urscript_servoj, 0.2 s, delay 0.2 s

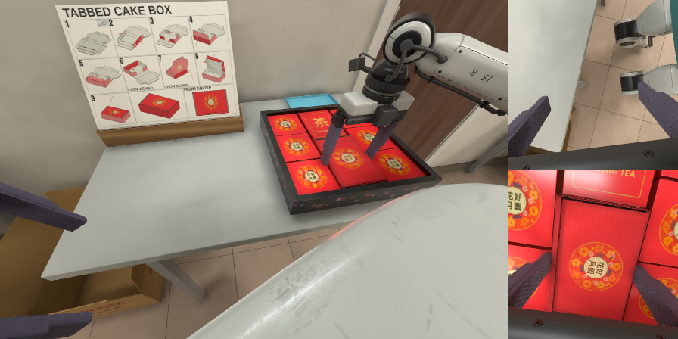R joints 126 96 -112 122 -86 104 48, 312 -437 58, 0 0 -100, -36 -93 0, 118. L joints 127 51 -102 128 -57 75 -15, 319 119 142, 0 -26 -97, -100 -2 0, 128. Torso joints 234. Base. Head -32 48. Camera 137 -41 402, 57 -35 -74, -53 -85 0
servoj([2.2039, 1.6764, -1.9602, 2.1269, -1.4965, 1.8070, 0.8405]) # right
rq_move(19) # right
servoj([2.2179, 0.8879, -1.7791, 2.2315, -1.0031, 1.3173, -0.2623]) # left
rq_move(0) # left
set_torso([0.234])
set_base([0.000, 0.000, 0.0000])
set_head([-0.5530, 0.8389])

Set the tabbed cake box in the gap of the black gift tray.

servoj([2.2021, 1.6770, -1.9616, 2.1270, -1.4986, 1.8044, 0.8399]) # right
rq_move(0) # right
servoj([2.2177, 0.8870, -1.7790, 2.2307, -1.0029, 1.3175, -0.2622]) # left
set_base([0.000, 0.000, -0.0004])
set_head([-0.5511, 0.8385])
